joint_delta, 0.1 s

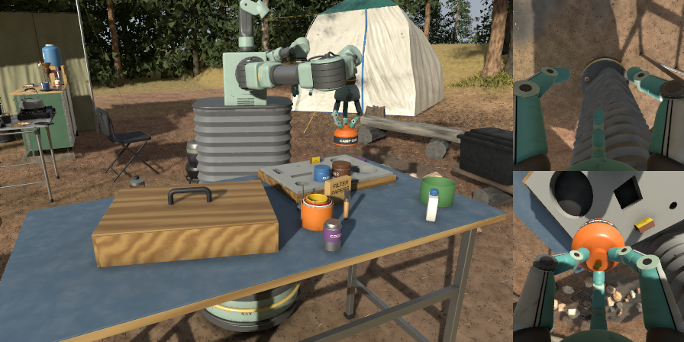R joints 94 55 -84 126 -123 116 71, 399 -243 192, 3 2 -100, -78 62 -1, 27, tips 0 -22 146, 19 11 146, -18 11 146. L joints 116 83 -95 132 -121 130 -12, 303 386 240, 0 0 -100, 96 -28 0, 85, tips 0 51 147, 44 -26 146, -44 -25 147. Torso joints 352. Base. Camera 58 -1594 462, 0 95 -32, 100 0 -2

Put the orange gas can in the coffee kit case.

R442459486513463452574485t500521490i475484485m524485485 L501500501500501501500501t500500500i500500500m500500500 B500500500
